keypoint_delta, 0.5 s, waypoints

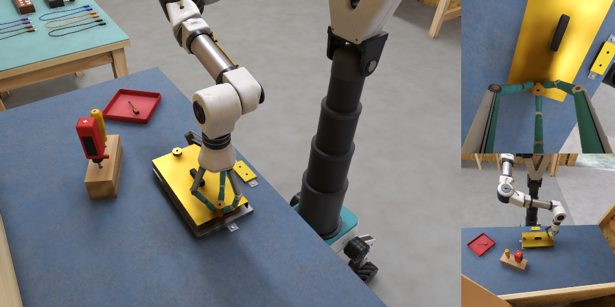R -30 741 642, 1 100 0, 93 -1 36, 21, tips 0 -16 199, 14 9 199, -15 11 199. Base. Camera 808, 0 67 75, 100 0 0

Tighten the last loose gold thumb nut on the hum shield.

R500500501524500534476500461t500511496i487492495m512489495 B500500500
